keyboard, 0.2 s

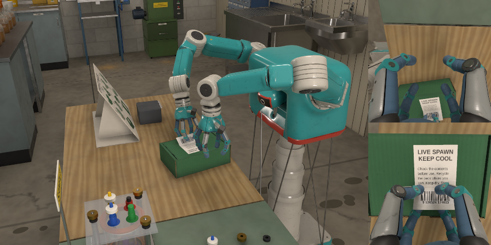R -4 678 1301, 14 95 -28, -93 22 29, 33, tips 0 -22 123, 21 0 123, 0 25 124, -21 0 123. L 71 600 1056, 1 100 -6, -48 -5 -88, 63, tips 0 38 123, 38 0 123, 0 -38 123, -39 0 124. Base. Camera 777, -1 43 90, 100 3 0

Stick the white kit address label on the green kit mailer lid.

R> d1 f2 s1 i9 j4 x1 middle 0 -2 -1 L> x1
